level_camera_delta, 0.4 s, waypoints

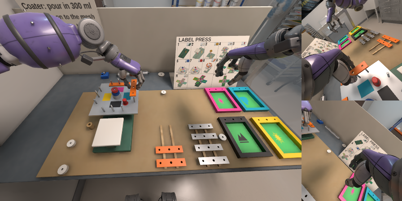R 285 236 315, 0 100 -1, -30 1 96, 39, tips 15 20 124, 24 74 125, 6 73 125, -10 40 66. L -77 299 337, 1 100 0, -100 1 -1, 21, tips 15 -28 124, 23 -64 125, 7 -64 125, -10 -42 56. Base. Head -3 50. Camera 463, 0 76 65, 100 0 0

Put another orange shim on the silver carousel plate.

R500500500500501500500t500500500i500499500m500500500r500500500 L500518500501501498485t500481494i500509497m499511496r500499499 B500500500 E495499
